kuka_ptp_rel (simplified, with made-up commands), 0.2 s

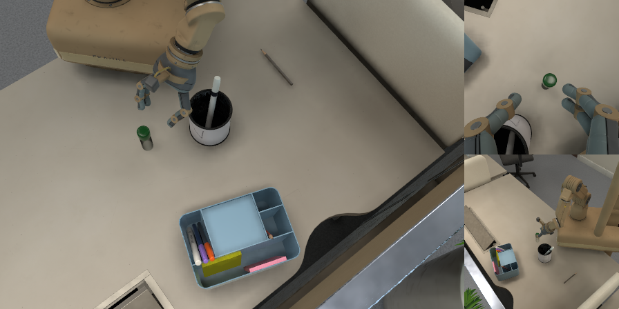R joints -58 31 129 130 -46 61, 295 140 143, 47 -31 -83, -45 -89 8, 47, tips 0 -31 122, 10 31 123, -10 30 123. Torso joints 449. Camera 651 285 958, -34 0 -94, -13 99 5

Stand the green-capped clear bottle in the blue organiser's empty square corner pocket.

PTP_REL {A1 4.51, A2 2.97, A3 0.55, A4 -6.60, A5 1.82, A6 4.74}
GRIP(47.5)
